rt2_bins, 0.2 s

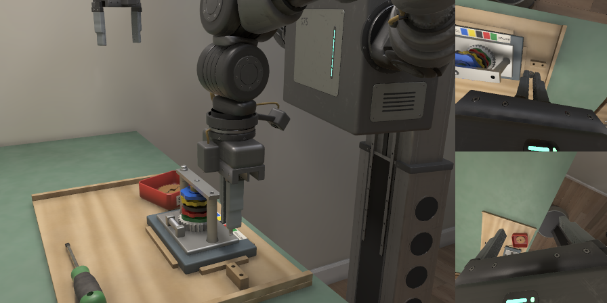R 530 -240 1168, 0 0 -100, -71 -70 0, 110. L 421 337 954, 0 0 -100, -12 99 0, 9. Camera 589 906 1239, -26 -92 -30, -96 27 0

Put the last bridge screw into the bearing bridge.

0 128 128 128 128 128 128 0 129 122 134 128 128 214 255
